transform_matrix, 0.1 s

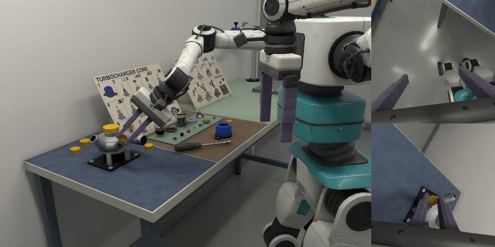R 648 -47 125, 68 -13 -72, 70 -17 69, 23. L 268 259 250, 0 0 -100, 0 -100 0, 128. Base. Camera 524 954 502, -7 -94 -32, -100 8 -3
right matrix: 0.212 0.705 0.677 0.648 0.977 -0.169 -0.130 -0.047 0.023 0.689 -0.724 0.125; gripper: 0.023
left matrix: 1.000 0.000 0.000 0.268 0.000 -1.000 0.000 0.259 0.000 0.000 -1.000 0.250; gripper: 0.128
base: 0.000 0.000 0.000

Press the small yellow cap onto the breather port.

right matrix: 0.214 0.704 0.677 0.651 0.977 -0.170 -0.132 -0.051 0.023 0.689 -0.724 0.122; gripper: 0.000
left matrix: 1.000 0.000 0.000 0.268 0.000 -1.000 -0.001 0.259 0.000 0.001 -1.000 0.250
